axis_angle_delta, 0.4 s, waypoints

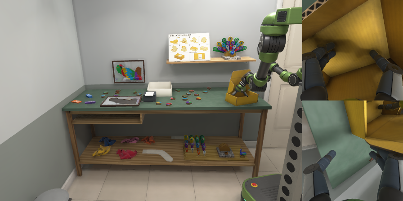R 679 -178 111, 26 58 -78, 5 79 61, 83, tips 0 -51 146, 12 49 147, -12 49 147. L 606 35 18, 2 -2 -100, 44 90 -1, 84, tips 0 51 145, 12 -50 145, -12 -50 146. Base. Camera -1051 1170 703, 93 -17 -33, -20 -98 -4

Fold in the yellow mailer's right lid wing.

right position: -2.7 4.7 -0.1; rotation: -0.09 -0.63 0.77 7.5; gripper: 8.3; thumb: 0.0 0.0 0.0; index: 0.0 0.1 0.0; middle: 0.0 0.0 0.0
left position: -0.2 0.1 -1.5; rotation: 0.29 -0.13 0.95 0.4; gripper: 8.4; thumb: 0.0 0.0 0.1; index: 0.0 0.1 0.2; middle: 0.0 0.0 0.0
base: 0.0 0.0 0.0
